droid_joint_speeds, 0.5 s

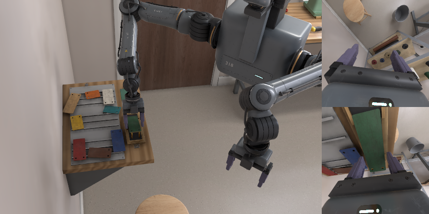R joints 90 85 -119 122 -46 -10 74, 369 -363 58, 23 23 -94, -71 71 0, 64. L joints 135 14 -137 69 -78 51 132, 584 219 412, 0 0 -100, 0 100 0, 94. Torso joints 588. Base. Camera 1282 328 1331, -60 -37 -71, -56 83 5

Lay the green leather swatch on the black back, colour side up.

[-0.01, -0.01, 0.00, -0.01, 0.01, 0.00, 0.01, 0.47, 0.00, 0.00, 0.00, 0.00, 0.00, 0.00, 0.00, 0.00, 0.000, 0.000, 0.000, 0.000]
